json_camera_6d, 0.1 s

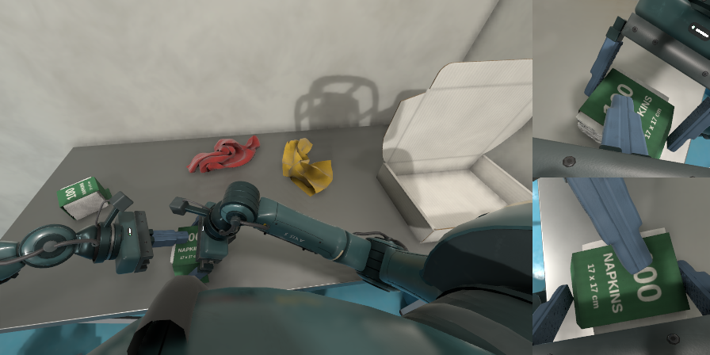R -164 165 496, -57 58 58, -13 -76 63, 110. L -187 133 479, 70 14 70, 48 62 -61, 0. Base. Camera 1314, 0 -69 -72
{"right": {"position": [-0.164, 0.165, 0.496], "rotation": [-0.809, -0.290, -0.510, -0.126, -0.763, 0.634], "gripper": 0.110}, "left": {"position": [-0.187, 0.133, 0.479], "rotation": [0.521, -0.768, -0.371, 0.484, 0.625, -0.613], "gripper": 0.000}, "base": [0.000, 0.000, 0.000]}

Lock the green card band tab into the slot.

{"right": {"position": [-0.164, 0.167, 0.498], "rotation": [-0.812, -0.284, -0.510, -0.126, -0.767, 0.629], "gripper": 0.110}, "left": {"position": [-0.187, 0.132, 0.477], "rotation": [0.524, -0.766, -0.372, 0.483, 0.627, -0.611], "gripper": 0.000}, "base": [0.000, 0.000, 0.000]}
